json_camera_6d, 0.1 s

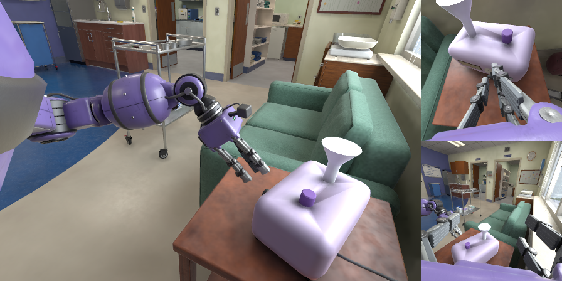R 350 -22 191, -3 -43 90, 98 15 11, 128. L 108 70 564, 62 76 21, -28 47 -84, 14. Camera 486, 3 -87 -49
{"right": {"position": [0.350, -0.022, 0.191], "rotation": [0.181, -0.889, -0.421, 0.983, 0.149, 0.107], "gripper": 0.128}, "left": {"position": [0.108, 0.070, 0.564], "rotation": [0.733, -0.460, -0.501, -0.282, 0.465, -0.839], "gripper": 0.014}}

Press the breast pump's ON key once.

{"right": {"position": [0.351, -0.022, 0.191], "rotation": [0.181, -0.889, -0.421, 0.983, 0.149, 0.106], "gripper": 0.128}, "left": {"position": [0.076, 0.103, 0.585], "rotation": [0.718, -0.424, -0.552, -0.364, 0.446, -0.817], "gripper": 0.014}}
